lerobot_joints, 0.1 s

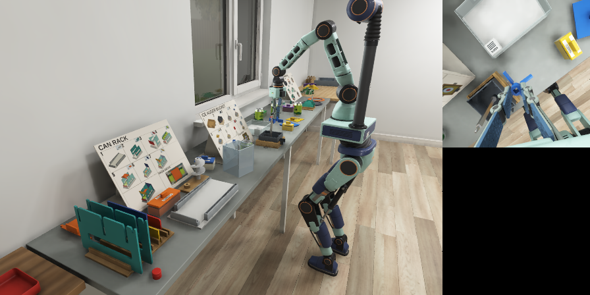R joints -27 19 -23 118 11 44 11, 439 45 157, 1 0 -100, -24 -97 0, 21. Torso joints 361. Base. Camera -418 1672 620, 59 -72 -35, -78 -63 -2
{"j1.pos": -26.8, "j2.pos": 19.5, "j3.pos": -23.4, "j4.pos": 118.4, "j5.pos": 10.7, "j6.pos": 43.7, "j7.pos": 11.0, "grip.pos": 15, "t1.pos": 360.9, "forward.pos": 0.0, "left.pos": 0.0, "turn_left.pos": 0.0}

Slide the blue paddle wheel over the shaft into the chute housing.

{"j1.pos": -31.4, "j2.pos": 13.5, "j3.pos": -23.5, "j4.pos": 118.3, "j5.pos": 7.3, "j6.pos": 49.2, "j7.pos": 16.9, "grip.pos": 1, "t1.pos": 360.9, "forward.pos": 0.1, "left.pos": 0.2, "turn_left.pos": 0.0}
